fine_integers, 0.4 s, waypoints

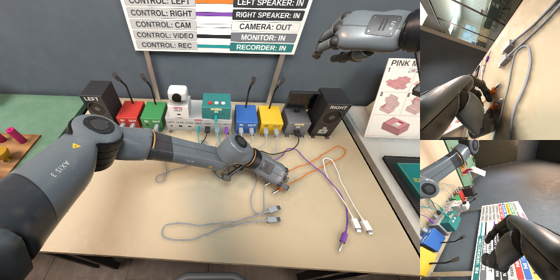R 552 -267 394, 73 -2 -69, 27 93 26, 11, tips 16 27 123, 25 65 125, 6 44 74, -13 41 67. L 446 -228 11, 33 -46 -82, 64 75 -17, 4, tips 17 -32 108, 25 -62 108, 6 -43 75, -13 -40 66. Base. Head 0 50. Camera 125 1 600, 64 0 -77, 0 -100 0
55196,-26729,39417,4559,22901,1715,1069,1648,2720,12338,2510,6474,12524,560,4404,7449,-1313,4057,6679,44646,-22785,1100,8330,24778,-4827,450,1744,-3176,10760,2535,-6213,10825,560,-4340,7485,-1311,-4024,6642,0,0,0,-7,8743

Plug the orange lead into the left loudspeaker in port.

55421,-26777,39352,4561,22882,1738,1061,1655,2710,12337,2538,6480,12524,560,4381,7433,-1334,4066,6604,44688,-22708,-81,8435,24672,-4508,0,1751,-3499,10761,2519,-5646,10929,560,-4350,7435,-1309,-4024,6632,-8,1,-4,-7,8740
